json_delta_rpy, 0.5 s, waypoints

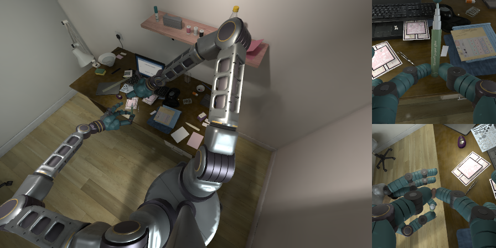R 795 -182 283, 60 48 -64, 20 -86 -47, 4, tips 0 -18 231, 37 121 234, 0 14 234, -37 121 234. L 765 -93 144, 14 -85 -51, -98 -20 5, 9, tips 0 22 231, 37 -124 232, 0 -15 234, -37 -124 232. Camera 26 -43 1115, 34 -31 -89, -66 -75 0

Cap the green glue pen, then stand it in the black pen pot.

{"right": {"position": {"x": -15.7, "y": 3.6, "z": -10.9}, "rotation": {"roll": -1.5, "pitch": 0.6, "yaw": 0.3}, "grip": 0.00, "thumb": {"thumb_x": 0.0, "thumb_y": 11.1, "thumb_z": -4.1}, "index": {"index_x": 0.0, "index_y": 2.2, "index_z": -0.4}, "middle": {"middle_x": 0.0, "middle_y": -17.2, "middle_z": -7.1}, "ring": {"ring_x": 0.0, "ring_y": 2.4, "ring_z": -1.4}}, "left": {"position": {"x": 0.1, "y": 0.1, "z": 0.0}, "grip": 0.00, "thumb": {"thumb_x": 0.0, "thumb_y": -26.9, "thumb_z": -12.5}, "index": {"index_x": 0.0, "index_y": 0.3, "index_z": 0.1}, "middle": {"middle_x": 0.0, "middle_y": 40.3, "middle_z": -22.7}, "ring": {"ring_x": 0.0, "ring_y": 0.3, "ring_z": 0.1}}}
